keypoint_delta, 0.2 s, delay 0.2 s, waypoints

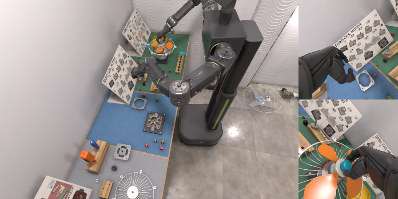R 21 930 1255, -1 100 0, -100 -1 -3, 20, tips 6 23 104, 20 56 105, 5 56 105, -9 36 47, -18 35 43. L -148 816 757, 4 99 13, 95 0 -32, 12, tips 14 -22 90, 15 -56 92, 5 -37 62, -8 -34 55, -18 -34 49. Base. Camera 1127, -8 82 57, 100 9 0

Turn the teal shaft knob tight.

R500500500504500508497500491t500497500i501501500m498503500r500499500l500500500 L500500500496501501504501499t500500500i500500500m500500500r500500500l500500500 B500500500
